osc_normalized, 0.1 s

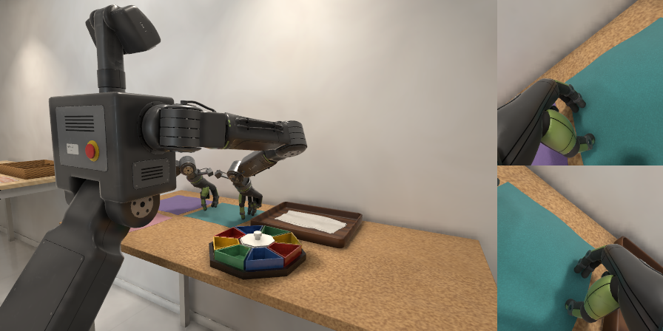R 541 -80 16, 2 5 -100, 100 1 2, 44, tips 15 17 124, 24 77 126, 6 77 126, -10 40 66, -22 39 59. L 550 122 16, 1 -6 -100, -100 1 -1, 44, tips 15 -17 124, 23 -76 125, 6 -76 125, -10 -40 66, -21 -39 59. Base. Camera -447 -692 386, 84 52 -14, 52 -85 1

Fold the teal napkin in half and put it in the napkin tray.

[0.000, 0.000, -0.006, 0.000, 0.000, 0.000, 0.08, 0.000, 0.000, 0.000, 0.000, 0.000, 0.000, 0.000, 0.000, 0.000, 0.000, 0.000, 0.000, 0.000, 0.000, 0.000, 0.000, 0.001, -0.005, 0.000, 0.000, 0.000, 0.09, 0.000, 0.000, 0.000, 0.000, 0.000, 0.000, 0.000, 0.000, 0.000, 0.000, 0.000, 0.000, 0.000, 0.000, 0.000, 0.000, 0.000, 0.000]
